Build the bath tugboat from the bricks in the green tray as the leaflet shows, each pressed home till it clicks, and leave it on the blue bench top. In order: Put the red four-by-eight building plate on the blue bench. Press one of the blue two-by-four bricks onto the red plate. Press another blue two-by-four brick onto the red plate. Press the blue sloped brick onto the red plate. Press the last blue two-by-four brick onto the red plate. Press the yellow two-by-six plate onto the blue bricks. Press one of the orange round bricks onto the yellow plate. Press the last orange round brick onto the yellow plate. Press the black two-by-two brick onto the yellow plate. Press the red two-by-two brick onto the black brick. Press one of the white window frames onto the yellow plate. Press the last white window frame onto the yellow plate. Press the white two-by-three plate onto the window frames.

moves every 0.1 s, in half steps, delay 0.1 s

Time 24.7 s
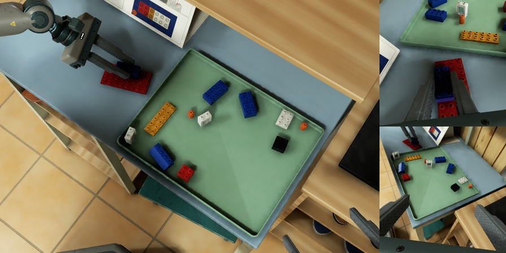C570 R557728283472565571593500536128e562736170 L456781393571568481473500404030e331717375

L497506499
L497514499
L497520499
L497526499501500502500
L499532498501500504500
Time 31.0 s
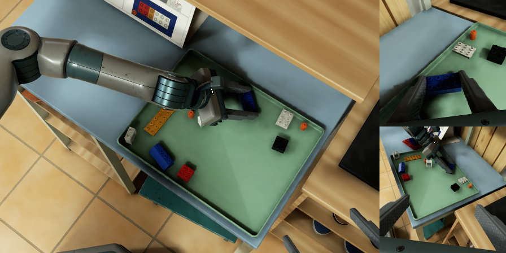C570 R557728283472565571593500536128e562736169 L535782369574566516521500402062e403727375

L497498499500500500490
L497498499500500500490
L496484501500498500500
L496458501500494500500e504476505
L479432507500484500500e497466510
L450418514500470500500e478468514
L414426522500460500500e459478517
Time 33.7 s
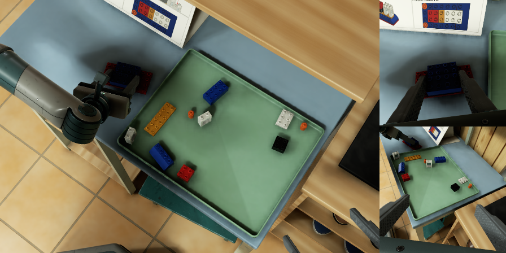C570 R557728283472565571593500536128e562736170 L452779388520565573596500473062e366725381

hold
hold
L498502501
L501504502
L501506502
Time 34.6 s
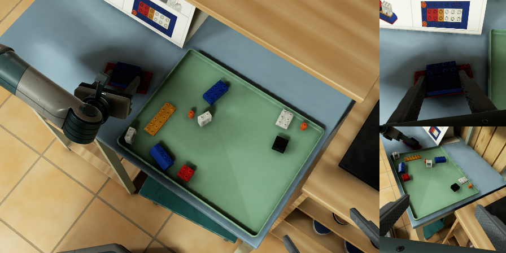C570 R557728283472565571593500536128e562736170 L453780388520565573596500473062e366726381

hold
hold
L498498501498498501500
L498494501
hold
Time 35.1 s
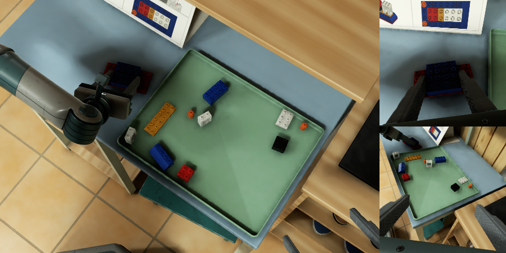C570 R557728283472565571593500536128e562736170 L453780388520565573596500473062e366726380

L496494501
hold
L496500499
L497504499
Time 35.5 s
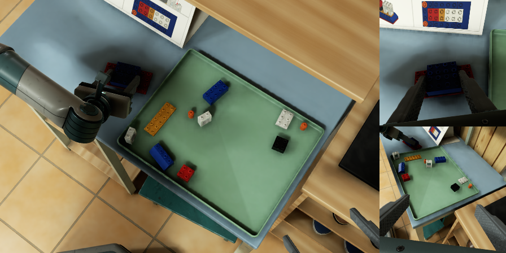C570 R557728283472565571593500536128e562736170 L453780388519566573597500474062e366726381

L497506499
hold
hold
hold
hold
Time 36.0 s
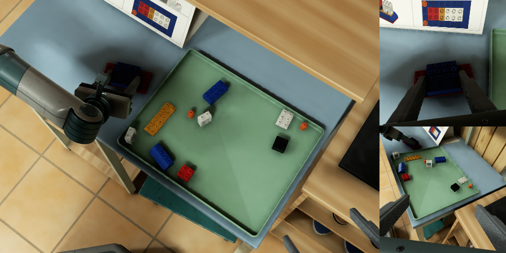C570 R557728283472565571593500536128e562736170 L453781388519566573597500474062e366726380

L497508499
L497514499
L498520501498500501500
L498528501
L498532501494500502500
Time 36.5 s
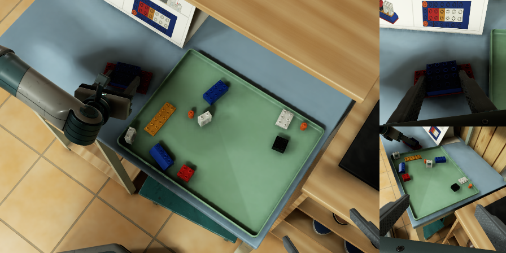C570 R557727283472565571593500536128e562736170 L453781388520565574597500474062e366727380

L498534501
L498532501
L498530501
L498522501
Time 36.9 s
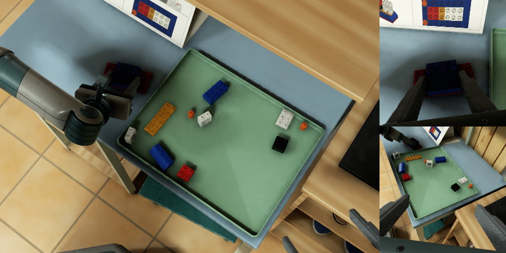C570 R557728283472565571593500536128e562736170 L453781388520565574597500474062e366727380

L497512499496500501500
L497504499
L497500499
L497498499
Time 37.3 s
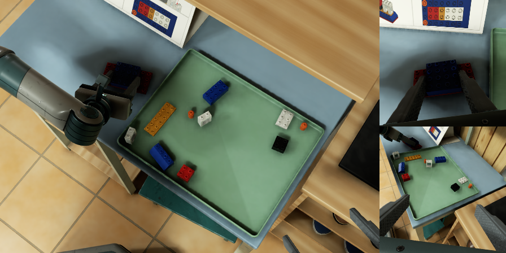C570 R557728283472565571593500536128e562736170 L453781388519565574597500474062e366728380

L497498499498500501500
hold
hold
hold
L497498499500500500515
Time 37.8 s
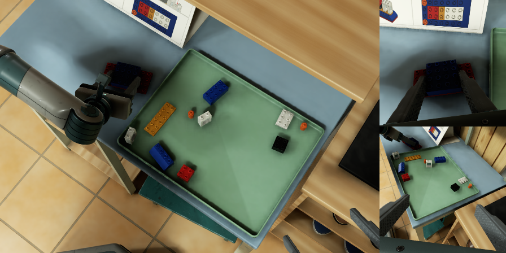C570 R557728283472565571593500536128e562736170 L453781388519566573597500474062e366727380

hold
hold
hold
L498484501
L498458501
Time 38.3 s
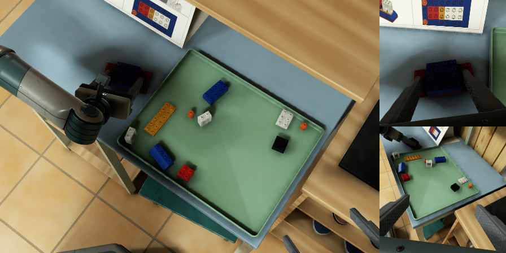C570 R557728283472565571593500536128e562736170 L453781388519566573597500474077e366727380

L505434485496508501500e501458510
L521424457491520503500e508448512
L536436423485530505500e523452511
L549458400483536506500e542466506
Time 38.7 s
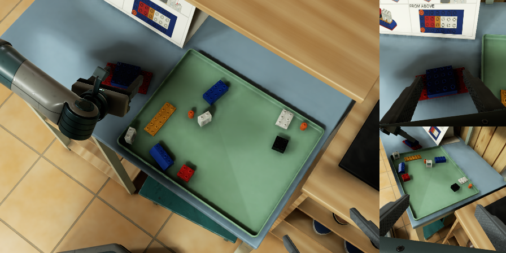C570 R557728283472565571593500536128e562736170 L455771384523568570595501468077e366722381

L555480385482538509500
L557494380482538509500
L558500377482538510500
L558504376482538510500e582498492
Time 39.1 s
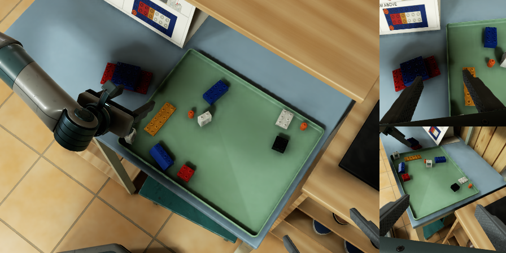C570 R557728283472565571593500536128e562736170 L464768365534576556585501448077e375718382

L555504379484536510500e585496489
L552508384485536512500
L546516397487532511500
L537524413489528510500
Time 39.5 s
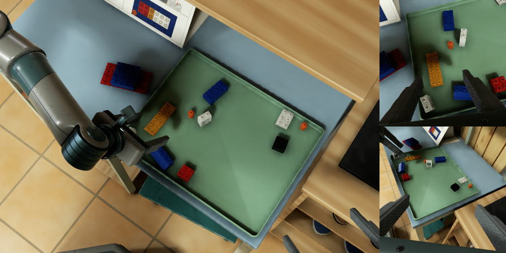C570 R557728283472565571593500536128e562736170 L474769345539583541572501431077e390717381

L526532436490522508500
L514536461494516506500
L506530481495510504500
L499518492498506501500
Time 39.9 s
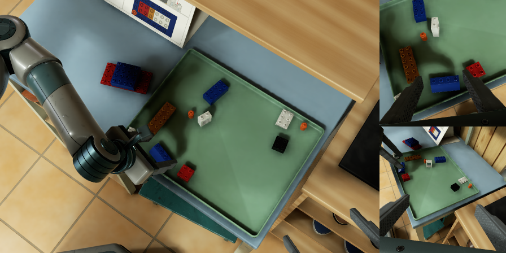C570 R557728283472565571593500536128e562736170 L479774335539586532563501423077e398720378

hold
hold
hold
L498514501
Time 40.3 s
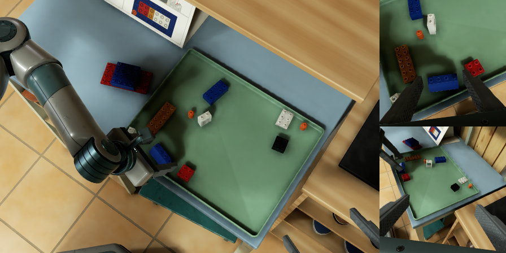C570 R557728283472565571593500536128e562736170 L479776334539587531562500421077e398722378

L499528503e492514501
L497536503
L497530503
L496518501500502500500
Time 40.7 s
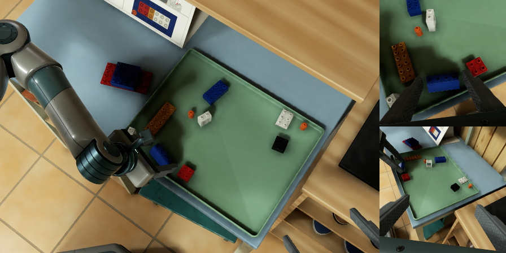C570 R557728283472565571593500536128e562736170 L479781335539587531562500421077e397724378

L498508501
hold
hold
hold
L497500499500500500460
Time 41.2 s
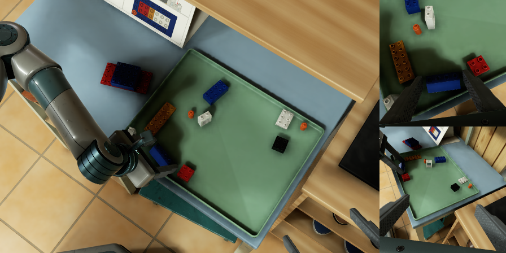C570 R557728283472565571593500536128e562736170 L479782335539587531561500421077e396725378

L497498499500500500460
L497498499500500500460
L497498499500500500490
L497498499499500498490
L497498499499500498490
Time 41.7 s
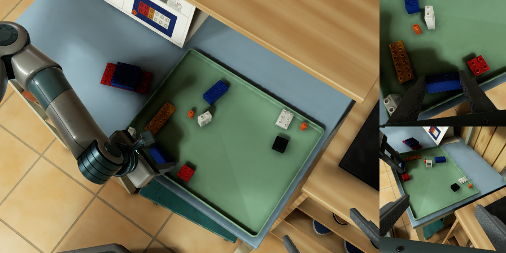C570 R557728283472565571593500536128e562736170 L479782335539587531561500421062e396725378

L496486501
L496464501500504500500
L491438512500512500500
L481420530500524500500
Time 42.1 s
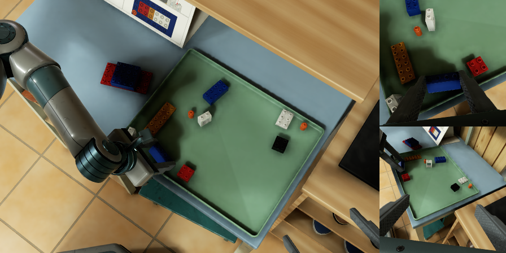C570 R557728283472565571593500536128e562736170 L479779335540587530560500420062e396724378

L464422555500534500500e388426531
L449442578500540500500e350438526
L440466593500542500500e327456515
L434484602500542500500e320470502
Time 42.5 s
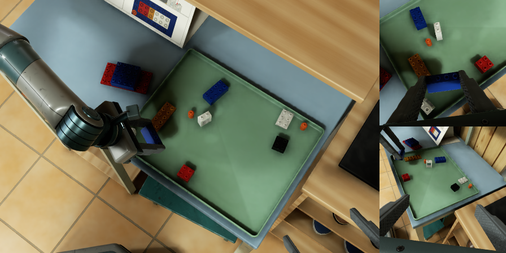C570 R557728283472565571593500536128e562736170 L473768345544587522544500410062e381713382

L434492606499542498500e328478489
L434496606499542498500e347478480
L434496606499542498500
L432496607501542497500
